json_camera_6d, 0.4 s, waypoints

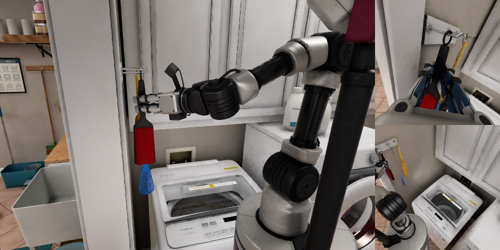R -128 -64 648, -79 -2 62, 60 -23 76, 24. Camera 1802, 1 -95 -30
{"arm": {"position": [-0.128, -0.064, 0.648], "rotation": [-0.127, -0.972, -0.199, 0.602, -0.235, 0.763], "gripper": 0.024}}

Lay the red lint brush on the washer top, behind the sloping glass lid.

{"arm": {"position": [-0.126, -0.072, 0.646], "rotation": [-0.127, -0.971, -0.200, 0.602, -0.236, 0.763], "gripper": 0.000}}
